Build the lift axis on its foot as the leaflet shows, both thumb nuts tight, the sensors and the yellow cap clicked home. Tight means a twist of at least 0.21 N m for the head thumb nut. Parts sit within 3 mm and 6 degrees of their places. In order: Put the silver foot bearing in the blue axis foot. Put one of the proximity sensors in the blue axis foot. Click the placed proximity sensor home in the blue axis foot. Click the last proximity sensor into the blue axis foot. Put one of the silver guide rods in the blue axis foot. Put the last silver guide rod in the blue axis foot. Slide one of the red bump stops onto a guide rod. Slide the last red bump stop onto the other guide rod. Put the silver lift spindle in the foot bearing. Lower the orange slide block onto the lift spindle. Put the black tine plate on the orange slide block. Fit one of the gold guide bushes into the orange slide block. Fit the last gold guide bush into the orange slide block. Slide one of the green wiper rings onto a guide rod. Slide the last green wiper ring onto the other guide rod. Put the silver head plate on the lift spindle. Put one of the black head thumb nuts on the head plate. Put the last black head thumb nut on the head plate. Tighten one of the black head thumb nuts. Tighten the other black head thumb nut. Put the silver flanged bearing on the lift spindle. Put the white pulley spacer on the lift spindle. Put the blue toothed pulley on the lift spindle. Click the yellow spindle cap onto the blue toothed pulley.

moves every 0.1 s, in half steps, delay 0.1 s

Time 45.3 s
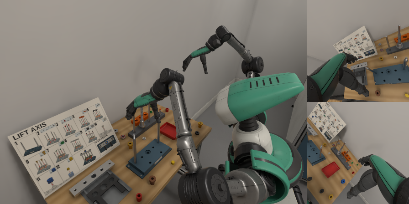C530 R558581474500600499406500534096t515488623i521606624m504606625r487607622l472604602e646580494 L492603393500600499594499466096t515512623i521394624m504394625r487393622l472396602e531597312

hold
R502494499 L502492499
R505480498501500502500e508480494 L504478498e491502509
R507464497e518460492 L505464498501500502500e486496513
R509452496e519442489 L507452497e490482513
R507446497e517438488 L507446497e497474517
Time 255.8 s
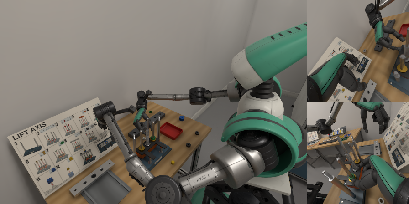C530 R495649428557559443430500429017t515524624i515570626m507543571r490540562l478540556e566619470 L454632403500600500530500405066t516494624i524413625m507412625r490460566l478460559e508611318

R500504520505504502500t500494500i500505500m499500502r500500502l500500502 L492500486
R499506539511508506500t500495500m499500502r500500502e518496533 L485498469
R501512574520514511500l501500501 L478498453
R500518602528520514500l501500501 L473498446
R500524619532526515500 L476500454
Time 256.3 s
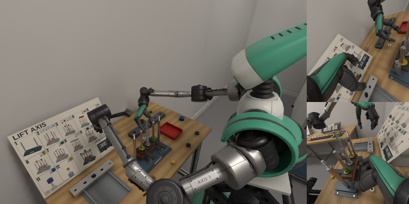C530 R495651440550568446424503435025t515519624i515575626m506543574r490540566l478540558e570618476 L450632396500600500530500405066t516494624i524413625m507412625r490460566l478460559e509611315

R501524626536526518500 L484498468
R502524627536526518500l500499501 L493498483
R503526627536526518500e555492553
R506528628536526518500e557492548
R508526627536526518500e556494541
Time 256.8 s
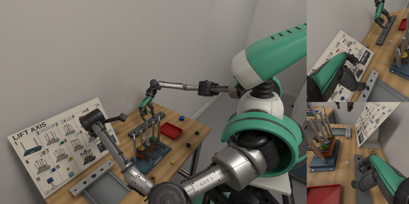C530 R494659474526589463410508457025t515519624i515575626m506543574r490540566l479539560e584617492 L447631390500600500530500405066t516494624i524413625m507412625r490460566l478460559e510610312

R509528624536526518500e556496535
R511528623536526518500
R511526615533524516500 L500500500
R510522600530522515500
R507518578524516511500
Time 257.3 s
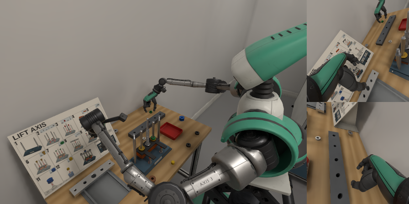C530 R496667508505599489402503482025t515519624i515575626m506543574r490540566l478539560e597616500 L447631390500600500530500405066t516494624i524413625m507412625r490460566l478460559e510610312

R505514554516512508500
R503520529510506504500
R501522508505502502500
R500516500
hold
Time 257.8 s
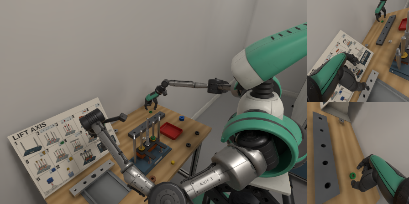C530 R497672518500600500401500490025t515519624i515575626m506543574r490540566l478539560e601618501 L447632390500600500530500405066t516494624i524413625m507412625r490460566l478460559e510610313

hold
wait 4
R497508499
R497518499
R499524498
R500520500
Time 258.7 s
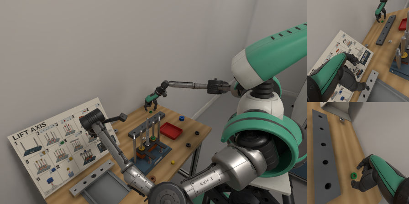C530 R496675518500600500401500490025t515519624i515575626m506543574r490540566l478539560e601619501 L447632390500600500530500405066t516494624i524413625m507412625r490460566l478460559e510610313

R500510500
hold
hold
Rt500503500i500496500
Rt500509500i500491500
Rt500512500i500487500
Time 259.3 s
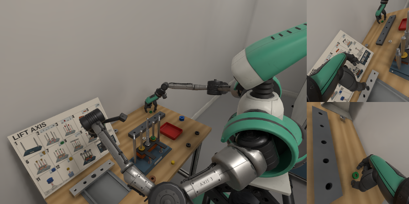C530 R496677518499600500401499490024t515520624i515574626m506543574r490540566l478539560e600620500 L447632390500600500530500405066t516494624i524413625m507412625r490460566l478460559e510610313

R503502501499500498500t500512500i501486500
Rt500504500i501492499
Rt500500499
Rt501504498i501491497m500500499r500500499l500501499
Rt501510497i501489497m500500497r500500497l501500497
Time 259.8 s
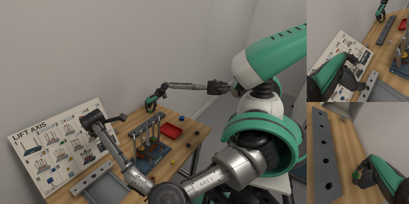C530 R496677518500600500401500490010t515528624i516564626m506543574r490540566l478539560e600620500 L447632390500600500530500405066t516494624i524413625m507412625r490460566l478460559e510610313

Rt501513497i501488497l501501497
Rm500500497r500500497
R500502500m500500497r500500497l501501498
Rm500500497l500500498
Rt502511497m500500497r500500497l500500498
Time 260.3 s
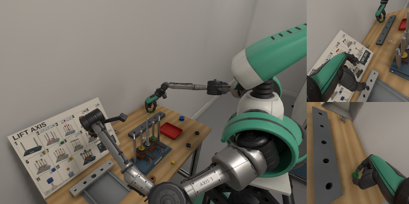C530 R496677518500600500401500490009t515529624i515562626m506544569r490540561l479540555e600620500 L448631390500600500530500405066t516494624i524413625m507412625r490460566l478460559e510610313

R500500500
R500484500m500500497r500501497l500501498
R500466500
R500458496t501512497m500500497r500501498l500501498
R500460485
R497456458500496500500m500501498r500501498l500501498e508482510
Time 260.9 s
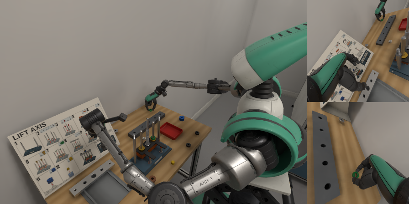C530 R496672518500600500401500490009t516529624i515562626m506544565r490541558l478541552e601618501 L447632390500600500530500405066t516494624i524413625m507412625r490460566l478460559e510610313

R492448430500494500500
R492438408500492500500
R493430395498490501500
R490422389498490501500
R490422389500490500500
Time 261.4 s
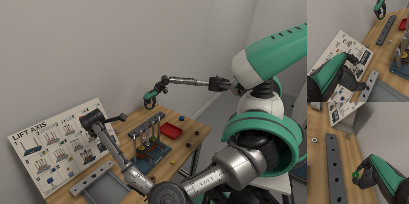C530 R495657498500600500401500484009t516529624i515562626m506545564r490542556l478542551e602614503 L447632390500600500530500405066t516494624i524413625m507412625r490460566l478460559e510610313

R489422392499490498500e467476494
R490420394499490498500
R489418392500490500500
R489418392498490501500
R490418394498490501500
